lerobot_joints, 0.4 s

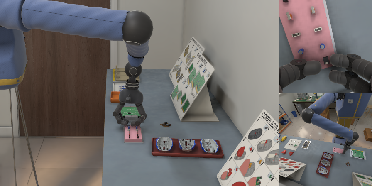R joints 88 27 -111 110 -70 -7 15, 633 -67 801, -5 1 -100, -92 40 5, 13, tips 0 -18 159, 15 17 160, -15 17 160. Torso joints 744. Base. Camera 327 -2058 1554, 17 94 -29, 99 -17 2
{"j1.pos": 87.6, "j2.pos": 27.3, "j3.pos": -111.2, "j4.pos": 109.9, "j5.pos": -69.6, "j6.pos": -6.8, "j7.pos": 14.5, "grip.pos": 8, "thumb_x.pos": 0.0, "thumb_y.pos": -18.4, "thumb_z.pos": 159.1, "index_x.pos": 15.2, "index_y.pos": 16.5, "index_z.pos": 160.3, "middle_x.pos": -15.2, "middle_y.pos": 16.8, "middle_z.pos": 160.0, "t1.pos": 743.7, "forward.pos": 0.0, "left.pos": 0.0, "turn_left.pos": 0.0}

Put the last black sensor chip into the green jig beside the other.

{"j1.pos": 87.6, "j2.pos": 27.3, "j3.pos": -111.2, "j4.pos": 109.9, "j5.pos": -69.6, "j6.pos": -6.8, "j7.pos": 14.6, "grip.pos": 1, "thumb_x.pos": 0.0, "thumb_y.pos": -13.4, "thumb_z.pos": 159.1, "index_x.pos": 15.2, "index_y.pos": 11.5, "index_z.pos": 160.3, "middle_x.pos": -15.2, "middle_y.pos": 11.7, "middle_z.pos": 160.0, "t1.pos": 743.7, "forward.pos": 0.0, "left.pos": 0.0, "turn_left.pos": 0.0}
